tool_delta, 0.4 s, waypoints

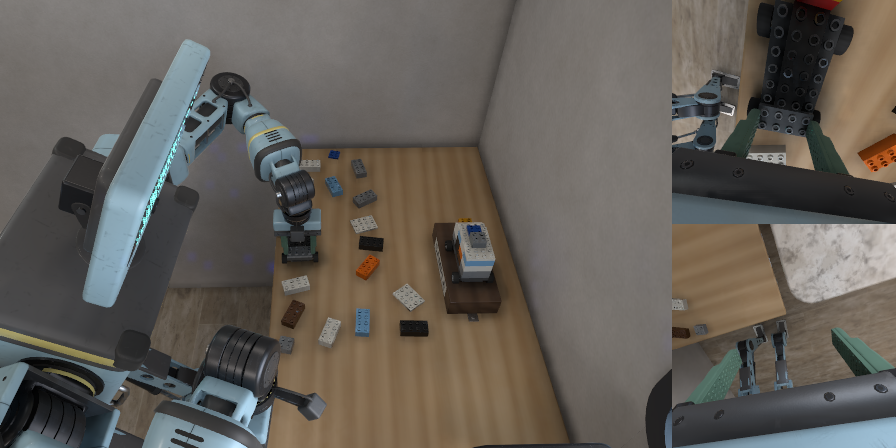R -108 772 294, 0 100 0, -6 0 -100, 110. L -90 1015 836, 0 100 0, 100 0 3, 57. Base. Camera 1066, 0 74 67, 100 0 0

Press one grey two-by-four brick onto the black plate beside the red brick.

R500499499 L501500500500500500513 B500500500
